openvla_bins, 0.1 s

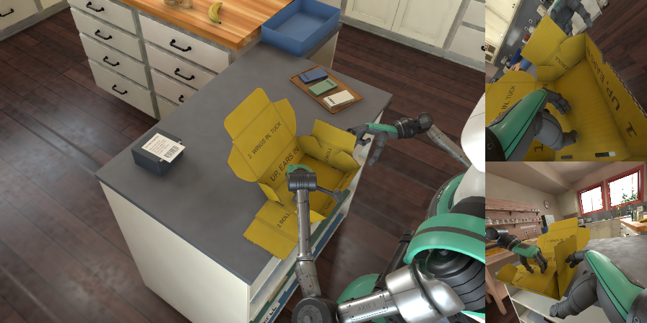R 359 -29 1260, -61 79 2, -79 -61 5, 88, tips 15 -3 124, 24 102 124, 6 98 125, -10 40 66, -21 39 59. L 166 91 1228, -16 57 80, -33 74 -59, 40, tips 15 -19 124, 24 -74 126, 6 -74 125, -10 -40 66, -21 -39 60. Base. Camera 1871, 0 -65 -76

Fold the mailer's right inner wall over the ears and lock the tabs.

126 130 125 132 133 136 232 128 128 128 128 127 128 128 128 128 128 128 128 128 128 128 128 128 128 128 128 128 111 128 128 128 128 128 128 128 128 128 128 128 128 128 128 128 128 128 128
